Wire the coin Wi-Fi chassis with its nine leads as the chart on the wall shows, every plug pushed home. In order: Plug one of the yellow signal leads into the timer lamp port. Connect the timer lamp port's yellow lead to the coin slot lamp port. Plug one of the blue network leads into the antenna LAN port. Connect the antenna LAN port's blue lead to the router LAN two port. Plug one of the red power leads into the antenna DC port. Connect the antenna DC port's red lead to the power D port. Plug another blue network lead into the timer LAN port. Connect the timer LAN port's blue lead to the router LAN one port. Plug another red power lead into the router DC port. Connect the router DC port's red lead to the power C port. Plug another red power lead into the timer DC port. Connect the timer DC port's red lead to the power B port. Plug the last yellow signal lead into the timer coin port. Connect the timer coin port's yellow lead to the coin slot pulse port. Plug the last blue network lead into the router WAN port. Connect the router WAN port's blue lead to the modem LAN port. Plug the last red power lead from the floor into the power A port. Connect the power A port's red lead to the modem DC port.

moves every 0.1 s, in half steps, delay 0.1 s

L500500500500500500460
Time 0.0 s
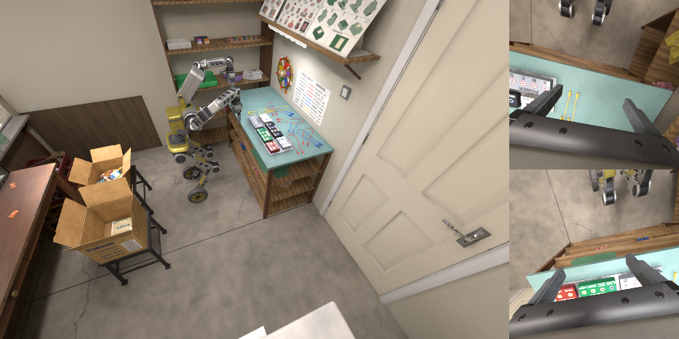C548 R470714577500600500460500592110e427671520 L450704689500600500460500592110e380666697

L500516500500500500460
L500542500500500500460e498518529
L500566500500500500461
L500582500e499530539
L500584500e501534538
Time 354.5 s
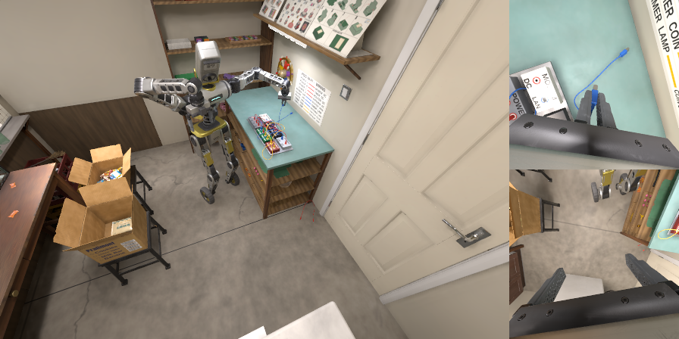C548 R434658470500600500570500572110e365615488 L568728657504597525599499486011e504669679

L422506422448466502500e436524530
L423510424447466501500e426528530
L429516428448466498500e418532526
L439530439449466494500e406538522
L451546450449466489500e400546513
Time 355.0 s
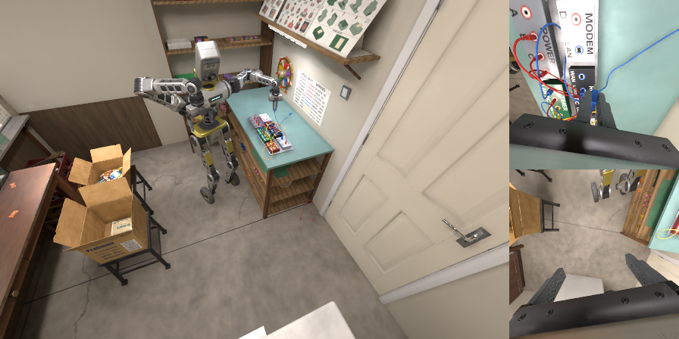C548 R434658470500600500570500572110e365615488 L547731637505597477598499518011e486675687

L467566463455470489500
L480580475467478491500e447520501
L491578488481488494500e488488502
L497562499e517472505
L499536503500498500500e520476503
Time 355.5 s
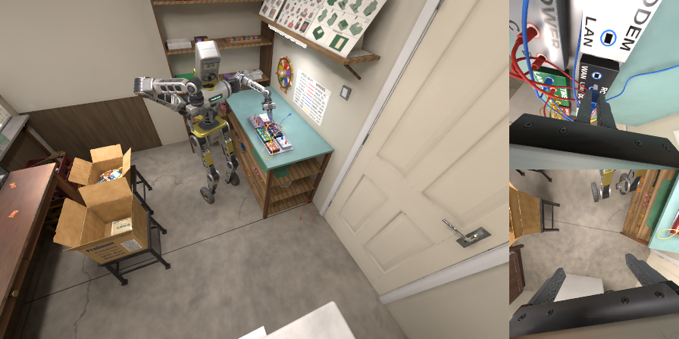C548 R434658470500600500570500572110e365615488 L541749630519585451593500537011e469682689

L499514503e513482501
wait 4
L500500500
hold
hold
L500504500
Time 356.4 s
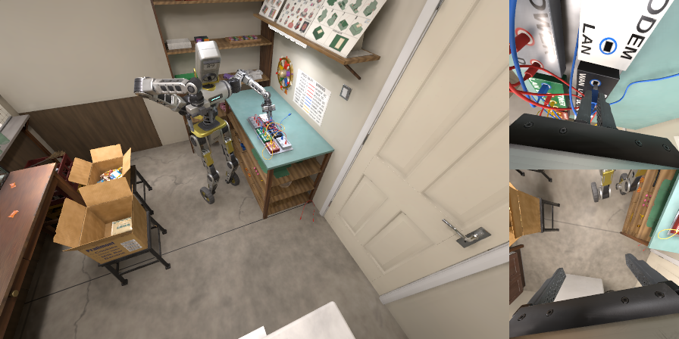C548 R434658470500600500570500572110e365615488 L541752630519585452593500538011e472678689

L497508499
L497508499499500498500
L500506500
L500510500
L500514500
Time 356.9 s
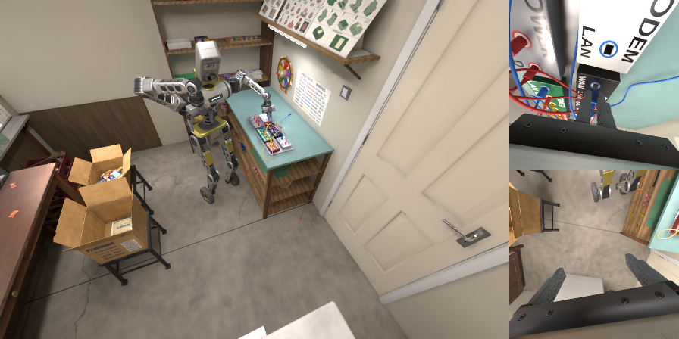C548 R434658470500600500570500572110e365615488 L541755630520585451593500538011e472678689

L500516500
L500518500
L500520500
L500524500
hold
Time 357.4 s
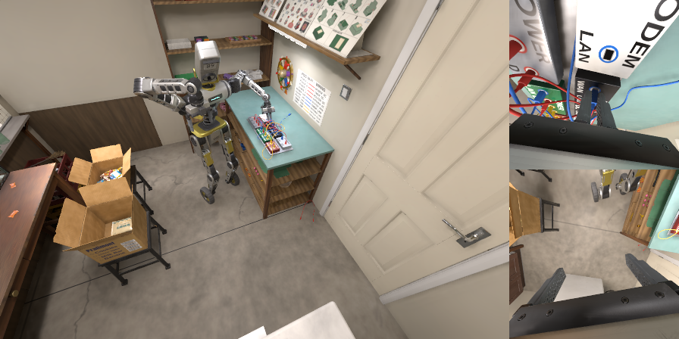C548 R433658470500600500570500572110e365615488 L541757630521585451593499538011e473679689

hold
L500510500
L500504500
hold
hold
L500502500
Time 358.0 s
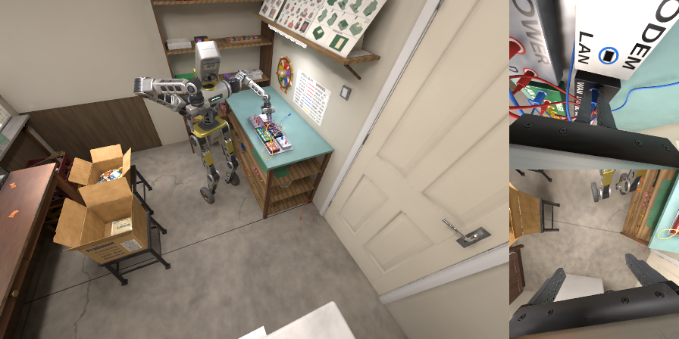C548 R433658470500600500570500572110e365615488 L541757630520585451593500538011e473679689

hold
L500502500501500502515
hold
L500502500
hold
L500494500503500501500
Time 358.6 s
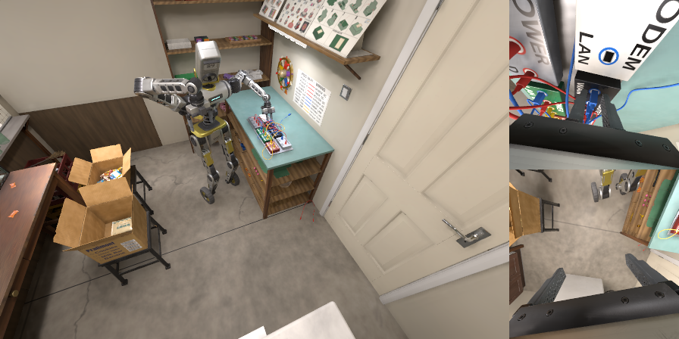C548 R434658470500600500570500572110e365615488 L541758630520585451593500538026e474679689

L499470503515500507500e515476501
L498440505530500512500e528456500
L500420511545502517500e547450495
L504412516553508521505e566458488
L517424528552520519500
